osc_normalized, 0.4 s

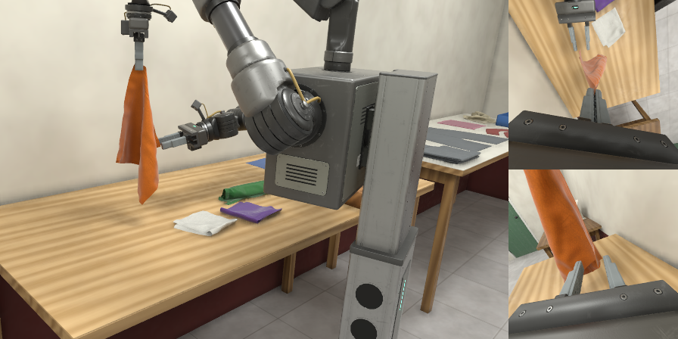R 557 -16 1014, 53 82 -22, 84 -54 0, 37. L 570 73 1240, 0 0 -100, -65 76 0, 2. Base. Camera -280 1061 1346, 42 -86 -28, -89 -46 7

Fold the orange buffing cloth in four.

[0.018, 0.012, -0.004, 0.000, 0.000, 0.000, 0.38, 0.000, 0.000, 0.000, 0.000, 0.000, 0.000, 0.90, 0.000, 0.000, 0.000]
